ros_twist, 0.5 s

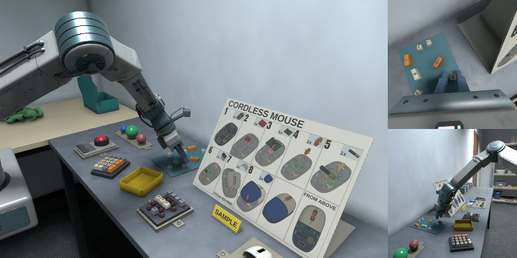R 643 -94 47, 44 -19 -88, -39 -92 0, 22. Camera 138 -791 505, 57 73 -38, 79 -62 -1

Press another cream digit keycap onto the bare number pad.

twist: {linear: {x: 0.001, y: -0.002, z: -0.036}, angular: {x: 0.00, y: 0.00, z: 0.02}}
gripper: {position: 0.022}
